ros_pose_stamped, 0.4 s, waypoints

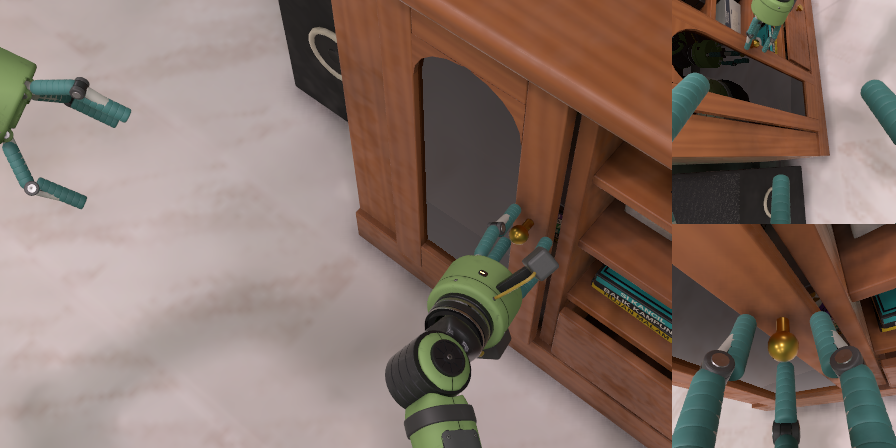R 676 -67 402, 91 20 -38, 21 -98 -1, 43. L 418 231 609, 38 -77 -51, -92 -24 -32, 102. Camera 186 -362 1484, 31 37 -88, 66 -75 -9
right_pose: {position: {x: 0.6755, y: -0.0666, z: 0.4017}, orientation: {x: -0.826, y: -0.082, z: -0.555, w: 0.064}}
right_gripper: {position: 0.0430}
left_pose: {position: {x: 0.4183, y: 0.2305, z: 0.6086}, orientation: {x: 0.635, y: -0.591, z: 0.464, w: 0.178}}
left_gripper: {position: 0.1020}

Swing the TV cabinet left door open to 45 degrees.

right_pose: {position: {x: 0.6772, y: -0.0662, z: 0.4011}, orientation: {x: -0.828, y: -0.083, z: -0.551, w: 0.066}}
right_gripper: {position: 0.0000}
left_pose: {position: {x: 0.4182, y: 0.2307, z: 0.6086}, orientation: {x: 0.635, y: -0.591, z: 0.464, w: 0.178}}
